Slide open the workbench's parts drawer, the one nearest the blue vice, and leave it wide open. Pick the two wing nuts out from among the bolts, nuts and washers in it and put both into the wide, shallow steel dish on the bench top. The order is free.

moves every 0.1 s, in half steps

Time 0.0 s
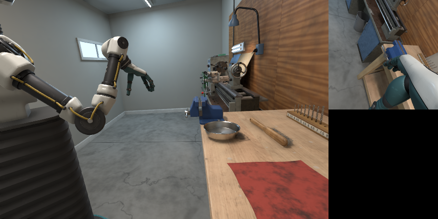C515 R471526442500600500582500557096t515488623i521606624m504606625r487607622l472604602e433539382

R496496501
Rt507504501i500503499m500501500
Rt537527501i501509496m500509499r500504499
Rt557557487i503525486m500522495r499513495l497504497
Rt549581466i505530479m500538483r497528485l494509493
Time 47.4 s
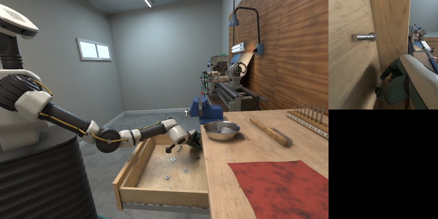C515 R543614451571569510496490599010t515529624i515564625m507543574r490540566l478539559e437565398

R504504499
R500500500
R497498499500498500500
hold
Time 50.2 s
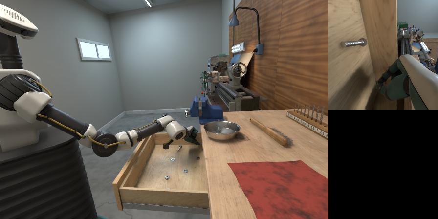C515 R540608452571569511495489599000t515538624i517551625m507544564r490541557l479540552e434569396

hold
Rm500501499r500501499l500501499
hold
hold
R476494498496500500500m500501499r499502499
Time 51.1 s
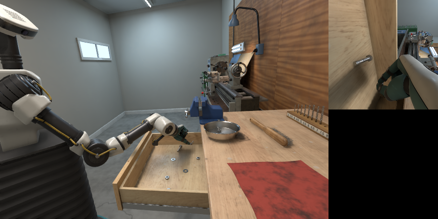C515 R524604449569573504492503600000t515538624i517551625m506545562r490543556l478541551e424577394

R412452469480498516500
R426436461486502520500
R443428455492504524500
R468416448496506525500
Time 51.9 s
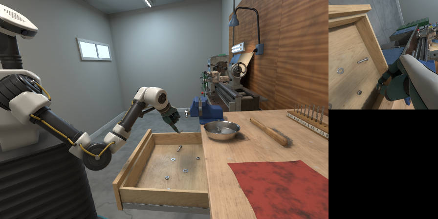C515 R512573428545589494499508600000t515538624i517551625m507545562r490543556l478541551e433573380

R549420448504512511500
R558428449503512508500
R565434451504512505500
R572444452503512503500
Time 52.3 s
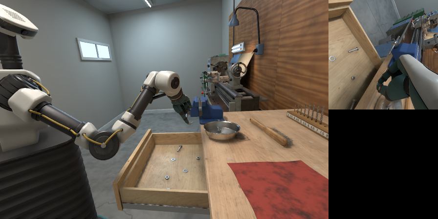C515 R525560417539592493507505600000t515538624i517551625m507545562r490543556l478541551e446559373

R580452451503512501500
R584468456504512500500
R585484458506512500500
R577502467508510504500
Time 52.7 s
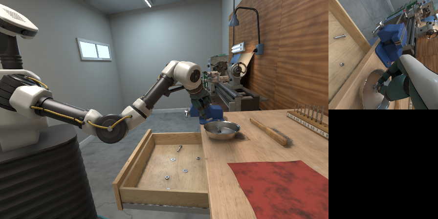C515 R541555408537593493515502599000t515538624i517551625m506545562r490543556l478541551e454546374

R562516477508506505500
R544522486508502505500t503509498
R527522492508502504500
R510512498
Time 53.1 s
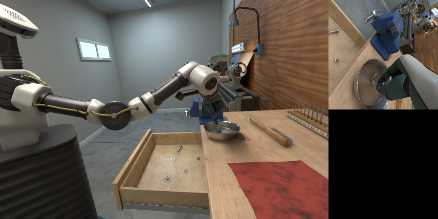C515 R552560404531595498518496598000t516538624i517551626m506545562r490543556l478541551e459535378

R500502500502500499500
hold
hold
R496516501
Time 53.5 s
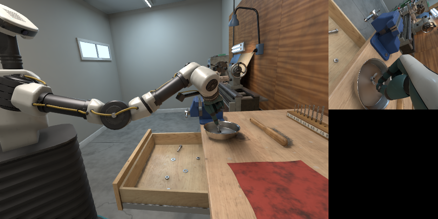C515 R553560404532595499518495598000t516538624i517552626m506545562r490543556l478541551e459535378

R496534501
R496538500
R496528500
R494520500
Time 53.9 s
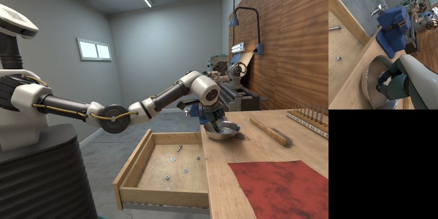C515 R552569404532595499518495598000t516538624i517552626m507545562r490543556l478541551e458538377

R496508501t501506498i500494498
R496500501t500502499i500498499
Rt500499500i500501500
Rt500497500i500503500
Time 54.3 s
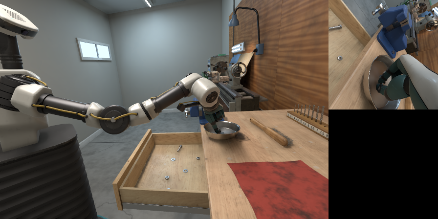C515 R553570404532595499518495598000t516537624i517553626m507545562r490543556l478541551e458539377

Rt501495500i500505500
Rt500491500i499511500m500499505r500498504l500500503
Rt500495500i499509500m500499504r500499503l500499503
Rt499498500m500499507r500498506l501498506
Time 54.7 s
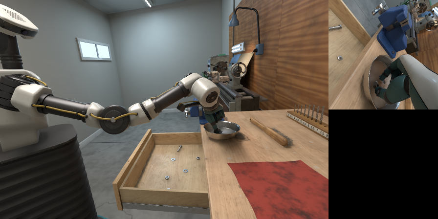C515 R553570404532595499518495598009t516530624i516562626m507544566r490542558l478541553e458539377

Ri499501500m500501504r500499504
Rm500501504r500500504l500500503
Rm500500502r500500502l500500502
Rm500500502r500500502
Rr500500502
Rt500499500i500502500m499500502r500500502l501500501
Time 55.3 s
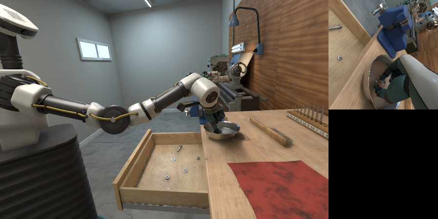C515 R553570404532595499518495598009t515530624i515563626m507545572r490541565l478539559e458539377

R496490501r500499501
R496480500i500501500r500499501
R496466500m500499501
R494448500t500494500i500505500
